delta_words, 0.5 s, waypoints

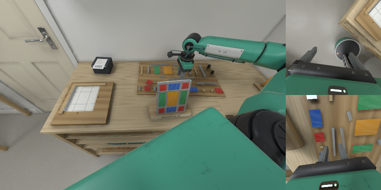R 233 465 518, 0 100 0, -8 0 100, 34. L -509 275 28, 0 100 0, 88 0 47, 110. Base. Head -28 52. Camera 549, 0 79 62, 100 0 0

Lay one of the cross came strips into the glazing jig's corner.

R right 16 down 6 away 4 cw 7 L right 0 tipaway 0 B500500500
